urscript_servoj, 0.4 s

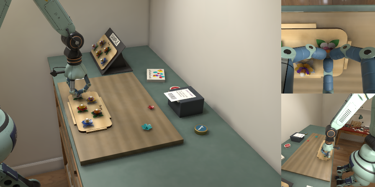R joints -10 14 130 -3 28 -47, 340 64 50, 0 0 -100, 51 86 0, 6, tips 0 -12 132, 10 6 132, -8 5 131. Torso joints 271. Base. Camera 172 -1209 761, 30 82 -49, 94 -33 1
servoj([-0.1763, 0.2479, 2.2646, -0.0461, 0.4903, -0.8250])
rq_move(244)
set_thumb([0.000, -0.012, 0.132])
set_index([0.010, 0.006, 0.132])
set_middle([-0.008, 0.005, 0.131])
set_torso([0.271])
set_base([0.000, 0.000, 0.0000])

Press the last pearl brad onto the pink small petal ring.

servoj([-0.1767, 0.2365, 2.2644, -0.0452, 0.5020, -0.8253])
rq_move(255)
set_thumb([0.000, 0.001, 0.122])
set_index([-0.007, -0.004, 0.118])
set_middle([0.007, -0.004, 0.118])
